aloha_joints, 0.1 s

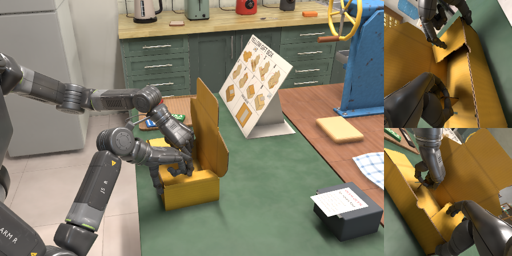R joints 27 9 -42 113 -2 -84 21, 465 -19 77, 25 -9 -96, 91 37 20, 76, tips 14 2 125, 24 92 125, 6 94 125, -10 40 66, -21 39 60. L joints 41 35 -46 95 51 -60 -26, 529 142 34, 26 12 -96, -49 87 -2, 0, tips 17 -38 105, 19 -53 106, 7 -46 61, -10 -43 56, -22 -42 51. Torso joints 346. Base. Camera 331 -809 688, 20 85 -49, 97 -25 -3
[0.721, 0.607, -0.805, 1.654, 0.899, -1.045, -0.449, 0.00, 0.017, -0.038, 0.105, 0.019, -0.053, 0.106, 0.007, -0.046, 0.061, -0.010, -0.043, 0.056, -0.022, -0.042, 0.051, 0.463, 0.155, -0.737, 1.972, -0.042, -1.469, 0.370, 0.79, 0.014, 0.002, 0.125, 0.024, 0.092, 0.125, 0.006, 0.094, 0.125, -0.010, 0.040, 0.066, -0.021, 0.039, 0.060, 0.346, 0.000, 0.000, 0.000]

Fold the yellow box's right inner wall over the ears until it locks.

[0.705, 0.602, -0.817, 1.625, 0.900, -1.029, -0.465, 0.01, 0.021, -0.062, 0.089, 0.024, -0.033, 0.092, 0.007, -0.045, 0.063, -0.010, -0.043, 0.056, -0.021, -0.042, 0.051, 0.567, 0.152, -0.778, 1.881, 0.058, -1.587, 0.413, 0.77, 0.014, 0.003, 0.124, 0.024, 0.092, 0.125, 0.006, 0.093, 0.125, -0.010, 0.040, 0.066, -0.021, 0.039, 0.060, 0.346, 0.000, 0.000, 0.000]
